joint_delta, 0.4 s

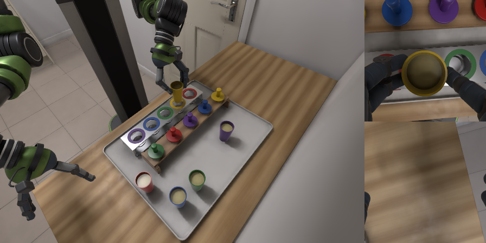R joints 9 21 81 41 -97 67, 650 -230 955, 35 2 -94, 21 -98 6, 126, tips 0 -75 146, 12 74 147, -12 74 147. L joints 1 -17 128 34 -80 97, 448 180 992, 40 11 -91, 24 -97 -1, 36, tips 0 27 145, 12 -27 146, -12 -26 146. Torso joints 735. Camera 896 26 1424, -56 21 -80, 40 91 -4

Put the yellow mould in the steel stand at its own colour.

L494483451504562462486t500492498i500507498m500508498
